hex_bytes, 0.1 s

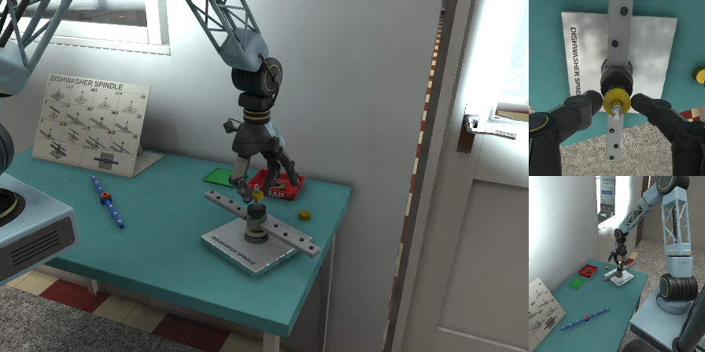R -14 516 950, 0 100 0, 71 0 70, 31, tips 0 -28 176, 30 102 172, 0 26 179, -30 102 172. Camera 669, 0 45 89, 100 -1 0

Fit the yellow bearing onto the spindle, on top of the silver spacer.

80F7F8755800800800B918007EC8008008577C88008148008008597C7
